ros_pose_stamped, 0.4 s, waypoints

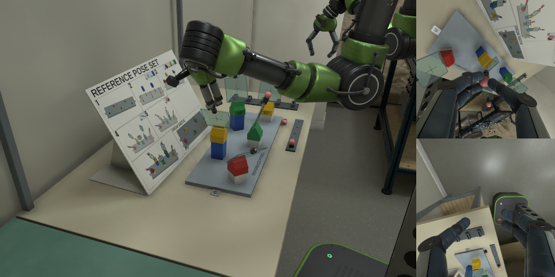R 397 -412 181, -4 9 -99, -99 -10 3, 54, tips 0 -36 145, 12 35 146, -12 35 146. L 425 353 221, 8 -48 -87, 80 -49 34, 6, tips 0 12 144, 12 -11 146, -12 -12 146. Base. Camera -48 1041 550, 51 -72 -47, -82 -57 0
right_pose: {position: {x: 0.3968, y: -0.4117, z: 0.1814}, orientation: {x: -0.741, y: 0.670, z: 0.048, w: 0.020}}
right_gripper: {position: 0.0539}
right_thumb: {thumb_x: 0.0000, thumb_y: -0.0362, thumb_z: 0.1450}
right_index: {index_x: 0.0115, index_y: 0.0348, index_z: 0.1464}
right_middle: {middle_x: -0.0115, middle_y: 0.0348, middle_z: 0.1464}
left_pose: {position: {x: 0.4251, y: 0.3533, z: 0.2210}, orientation: {x: 0.859, y: 0.447, z: -0.075, w: 0.239}}
left_gripper: {position: 0.0063}
left_thumb: {thumb_x: 0.0000, thumb_y: 0.0118, thumb_z: 0.1439}
left_index: {index_x: 0.0115, index_y: -0.0115, index_z: 0.1462}
left_middle: {middle_x: -0.0115, middle_y: -0.0117, middle_z: 0.1461}
base: {forward: 0.0000, left: 0.0000, turn_left: 0.000}

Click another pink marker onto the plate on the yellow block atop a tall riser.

right_pose: {position: {x: 0.3966, y: -0.4120, z: 0.1814}, orientation: {x: -0.741, y: 0.670, z: 0.048, w: 0.020}}
right_gripper: {position: 0.0546}
right_thumb: {thumb_x: 0.0000, thumb_y: -0.0365, thumb_z: 0.1451}
right_index: {index_x: 0.0115, index_y: 0.0355, index_z: 0.1464}
right_middle: {middle_x: -0.0115, middle_y: 0.0354, middle_z: 0.1465}
left_pose: {position: {x: 0.4275, y: 0.3469, z: 0.2120}, orientation: {x: 0.859, y: 0.447, z: -0.074, w: 0.238}}
left_gripper: {position: 0.0000}
left_thumb: {thumb_x: 0.0000, thumb_y: -0.0063, thumb_z: 0.1349}
left_index: {index_x: 0.0115, index_y: 0.0076, index_z: 0.1373}
left_middle: {middle_x: -0.0115, middle_y: 0.0069, middle_z: 0.1372}
base: {forward: 0.0001, left: -0.0001, turn_left: 0.000}
